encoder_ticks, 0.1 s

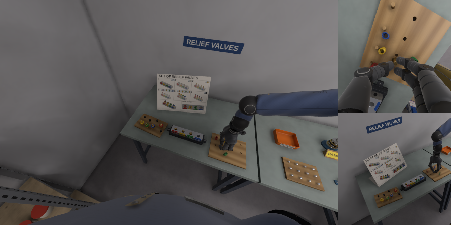R joints 92 53 -124 125 -62 -18 -30, 538 -303 53, 1 0 -100, -99 -13 -1, 1, tips 0 -12 176, 15 13 178, -15 8 177. Torso joints 863. Base. Camera 132 0 824, 64 8 -77, 12 -99 -1
3097,2652,639,3474,1342,1847,1710,1,0,-12,176,15,13,178,-15,8,177,863,0,0,2048

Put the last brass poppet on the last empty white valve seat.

3097,2597,667,3471,1320,1864,1797,0,0,-10,175,15,9,177,-15,8,177,863,0,0,2048
